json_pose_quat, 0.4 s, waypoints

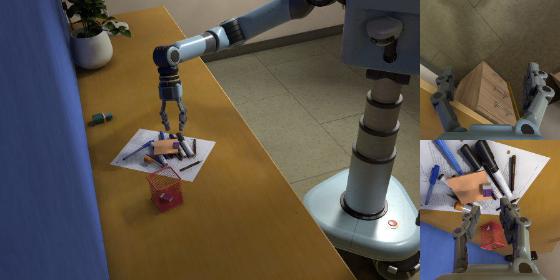R 495 -577 91, 31 19 -93, -38 92 6, 34. L 613 241 82, -5 0 -100, 0 100 0, 104. Camera 1462 111 914, -69 -40 -60, -45 89 -7
{"right": {"position": [0.495, -0.577, 0.091], "rotation": [0.173, -0.186, 0.965, 0.064], "gripper": 0.034}, "left": {"position": [0.613, 0.241, 0.082], "rotation": [0.025, 0.000, -1.000, 0.001], "gripper": 0.104}}

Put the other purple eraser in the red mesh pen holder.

{"right": {"position": [0.508, -0.574, 0.034], "rotation": [0.172, -0.191, 0.964, 0.065]}}
